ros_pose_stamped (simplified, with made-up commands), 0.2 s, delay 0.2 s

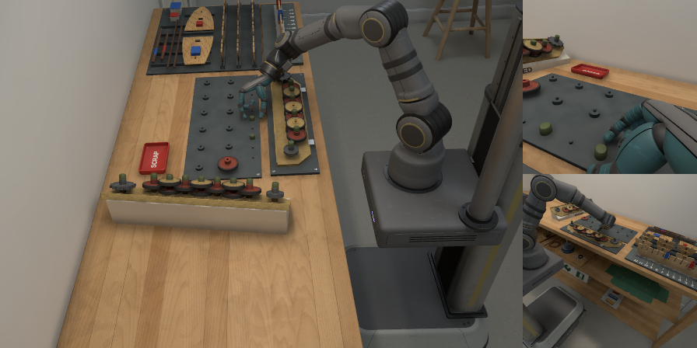R 480 -153 838, 1 62 -78, 100 1 3, 20, tips 11 15 104, 13 59 105, 5 37 62. Base. Camera 427 983 1673, 2 -73 -68, -100 0 -4
pose: {position: {x: 0.4795, y: -0.1528, z: 0.8384}, orientation: {x: -0.660, y: -0.676, z: -0.240, w: 0.225}}
gripper: {position: 0.0199}
thumb: {thumb_x: 0.0110, thumb_y: 0.0150, thumb_z: 0.1042}
index: {index_x: 0.0127, index_y: 0.0585, index_z: 0.1050}
middle: {middle_x: 0.0055, middle_y: 0.0366, middle_z: 0.0619}
base: {forward: 0.0000, left: 0.0000, turn_left: 0.000}

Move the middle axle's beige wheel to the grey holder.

pose: {position: {x: 0.4799, y: -0.1509, z: 0.8515}, orientation: {x: -0.685, y: -0.701, z: -0.146, w: 0.136}}
gripper: {position: 0.0135}
thumb: {thumb_x: 0.0122, thumb_y: 0.0211, thumb_z: 0.1042}
index: {index_x: 0.0125, index_y: 0.0572, index_z: 0.1051}
middle: {middle_x: 0.0055, middle_y: 0.0365, middle_z: 0.0615}
base: {forward: 0.0000, left: 0.0001, turn_left: 0.000}
